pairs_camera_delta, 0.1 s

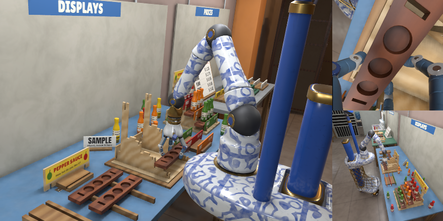R 22 194 1417, -8 95 31, -88 -22 42, 64, tips 0 -48 147, 30 20 146, -31 20 146. Base. Camera 715, 9 -94 -32

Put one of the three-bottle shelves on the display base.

position x=+0 y=+1 z=+0 rotation rx=+0.3 ry=+0.1 rz=+0.0 grip=-16 thumb thumb_x=+0 thumb_y=+21 thumb_z=-4 index index_x=-4 index_y=-15 index_z=-3 middle middle_x=+4 middle_y=-13 middle_z=-2 | base forward=+0 left=+0 turn_left=+0.0
